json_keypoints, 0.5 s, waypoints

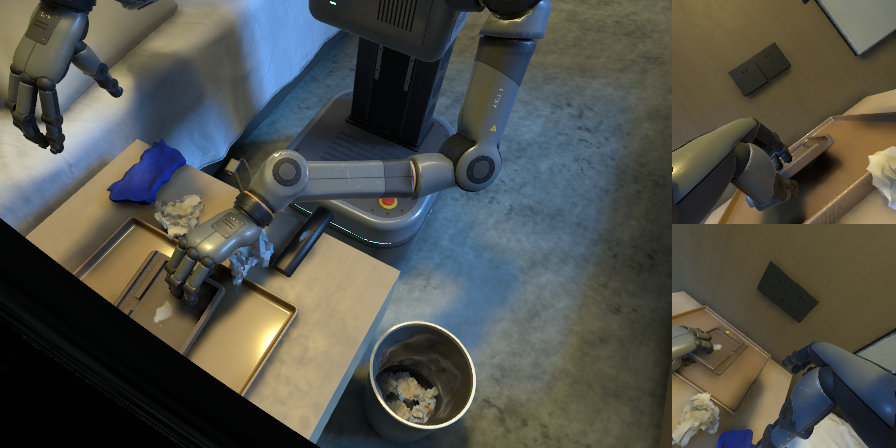R 595 -209 238, 0 0 -100, 100 0 0, 96, tips 17 -13 122, 29 106 124, 6 107 125, -18 107 121. L 666 -23 43, 57 -15 -81, -80 11 -59, 24, tips 17 -25 123, 25 -65 125, 6 -65 125, -14 -65 121. Camera 853 303 696, -51 -23 -83, -49 87 5
{"right": {"points": [594.7, -208.6, 357.9, 536.6, -208.7, 237.9, 652.6, -208.6, 237.8], "thumb": [16.8, -12.7, 121.9], "index": [29.1, 105.9, 123.5], "middle": [5.6, 107.0, 124.6], "ring": [-18.0, 106.8, 121.1]}, "left": {"points": [597.0, -4.9, 140.0, 648.3, -20.3, 30.4, 683.3, -25.0, 56.2], "thumb": [17.0, -24.8, 123.4], "index": [25.2, -65.3, 125.3], "middle": [5.6, -64.9, 124.6], "ring": [-14.2, -64.5, 120.8]}}

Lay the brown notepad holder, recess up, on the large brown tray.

{"right": {"points": [594.4, -208.5, 358.2, 536.4, -208.6, 238.2, 652.4, -208.5, 238.2]}, "left": {"points": [598.7, -7.1, 131.7, 646.8, -20.3, 20.1, 684.5, -26.1, 46.7], "thumb": [16.2, -24.5, 123.4], "index": [24.8, -66.1, 125.3], "middle": [5.6, -67.4, 124.6], "ring": [-14.0, -67.3, 120.9]}}
